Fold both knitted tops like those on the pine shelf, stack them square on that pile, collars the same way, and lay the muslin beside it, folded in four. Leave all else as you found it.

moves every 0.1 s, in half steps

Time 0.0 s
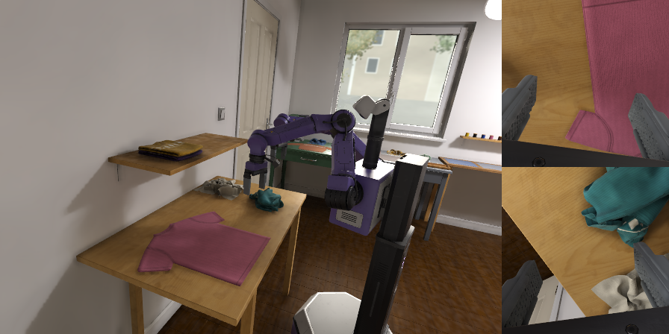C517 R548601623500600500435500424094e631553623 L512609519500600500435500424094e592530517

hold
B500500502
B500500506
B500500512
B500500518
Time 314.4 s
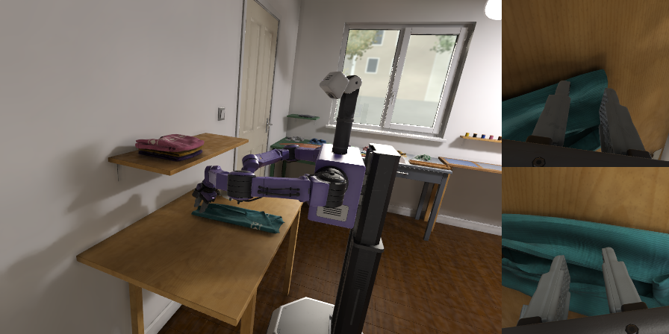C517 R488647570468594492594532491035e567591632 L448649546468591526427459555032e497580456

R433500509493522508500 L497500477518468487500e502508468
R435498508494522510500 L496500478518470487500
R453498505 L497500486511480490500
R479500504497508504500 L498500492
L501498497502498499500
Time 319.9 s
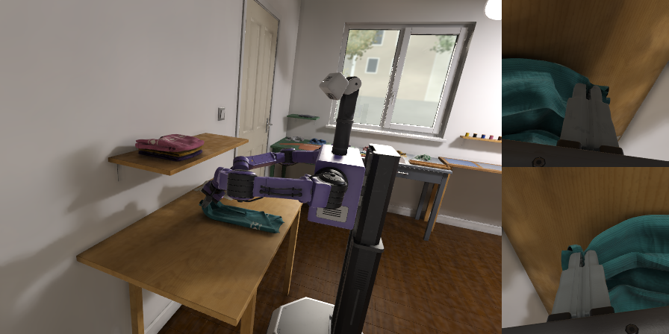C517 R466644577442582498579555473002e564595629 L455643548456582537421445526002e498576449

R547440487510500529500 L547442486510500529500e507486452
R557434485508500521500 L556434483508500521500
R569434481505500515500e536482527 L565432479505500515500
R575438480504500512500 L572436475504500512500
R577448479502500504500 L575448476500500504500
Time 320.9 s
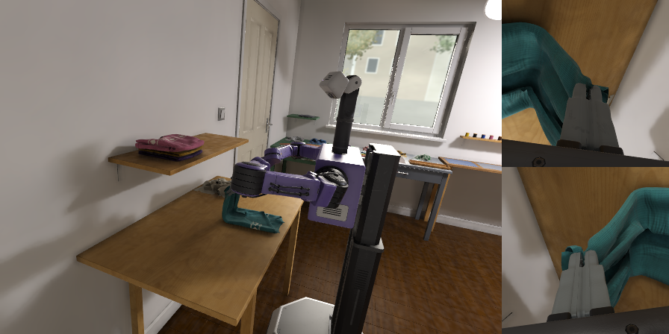C517 R497621568431573501570567476002e578586639 L486621538445573541429433524002e502565434

R549494487498500492500 L548494485
R521498494
L504502498
R499502498
hold
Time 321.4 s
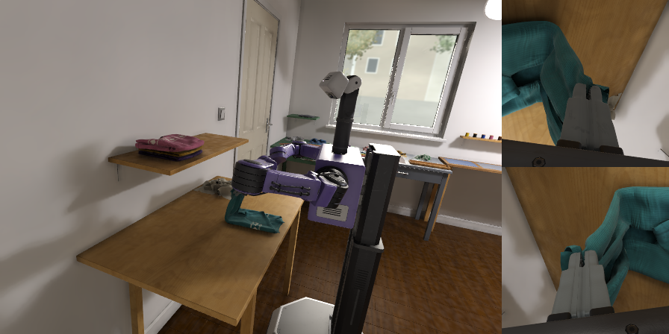C517 R503621566434575501573564476002e579585640 L492621536447575540427436524002e503564434

hold
hold
hold
hold
R525502492496500488500 L525502492496500487500
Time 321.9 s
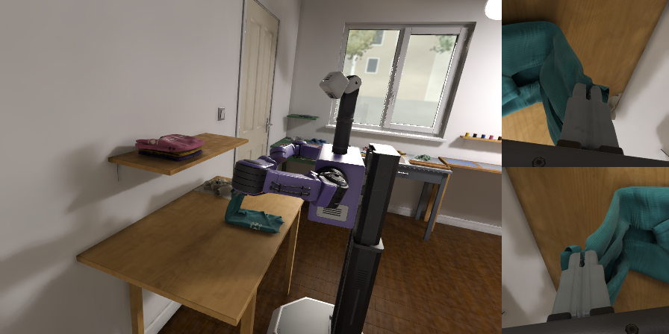C517 R503621566434575501573564476002e579585640 L492621536447575540427436524002e503564434

R550506484492500475500 L552504483492500475500
R568510479490500467500 L568508479488500468500
R570514479489500465500 L570514479487500466500e502492499
R568518479488500463500 L568520479487500464500
R565524479488500463500 L565524479488500463500
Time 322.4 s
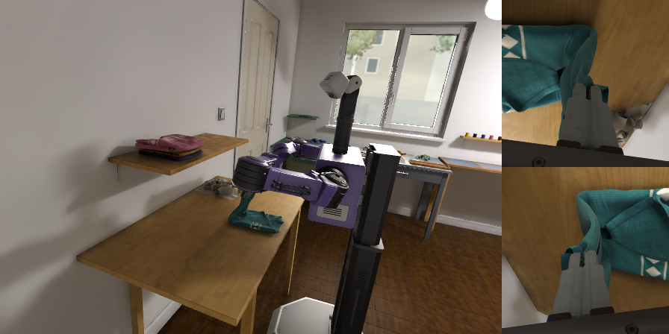C517 R516623562452588495585545471002e579584640 L505623532465588533415456529002e503561433

R564530479489500465500 L564528479489500465500
R564534479487500466500 L562534480489500465500
R560540481488500468500 L562542480488500468500e494520505
R558546482488500468500 L559548484488500468500
R555552484490500467500 L555552484488500468500
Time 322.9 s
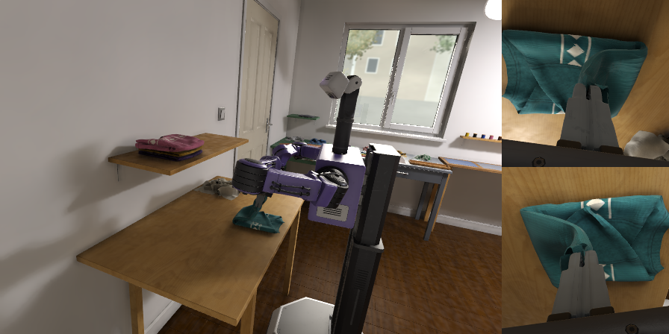C517 R530631557476596486593518469002e580588640 L520631527490596525407482531002e503564434

R552554483491500469500 L550552484491500469500
R547552486490500471500 L546552484491500473500
R542552486492500475500 L542552486492500475500e493536504
R537552488491500478500 L537552488493500477500e494540505
R535552489492498479500 L535552489494500479500e495542503
